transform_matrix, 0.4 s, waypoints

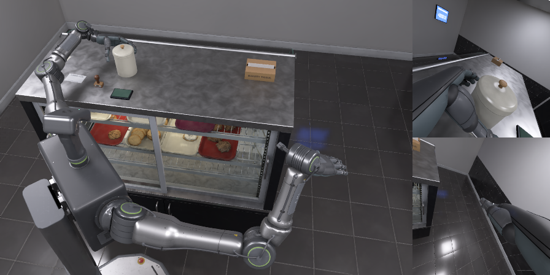R 688 -494 178, 0 0 -100, 100 0 0, 34, tips 66 124 88, 32 168 118, 5 183 121, -21 173 115, -47 147 101. L 527 685 94, 0 -87 -50, -100 0 0, 114, tips 18 23 141, 25 -134 142, 5 -135 143, -15 -134 139, -33 -132 116. Camera -34 -895 1218, 38 55 -74, 82 -58 -1
right matrix: 0.000 1.000 -0.002 0.688 1.000 0.000 -0.001 -0.494 -0.001 -0.002 -1.000 0.178; gripper: 0.034; thumb: 0.066 0.124 0.088; index: 0.032 0.168 0.118; middle: 0.005 0.183 0.121; ring: -0.021 0.173 0.115; little: -0.047 0.147 0.101
left matrix: 0.001 -1.000 0.004 0.527 -0.499 -0.003 -0.866 0.685 0.866 -0.001 -0.499 0.094; gripper: 0.114; thumb: 0.018 0.023 0.141; index: 0.025 -0.134 0.142; middle: 0.005 -0.135 0.143; ring: -0.015 -0.134 0.139; little: -0.033 -0.132 0.116

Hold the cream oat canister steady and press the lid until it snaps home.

right matrix: 0.000 1.000 -0.002 0.689 1.000 0.000 -0.001 -0.494 -0.001 -0.002 -1.000 0.177; thumb: 0.067 0.123 0.088; index: 0.032 0.172 0.114
left matrix: 0.002 -1.000 0.007 0.527 -0.499 -0.007 -0.867 0.664 0.867 -0.001 -0.499 0.077; thumb: 0.018 0.020 0.142; index: 0.025 -0.132 0.143; middle: 0.005 -0.133 0.144
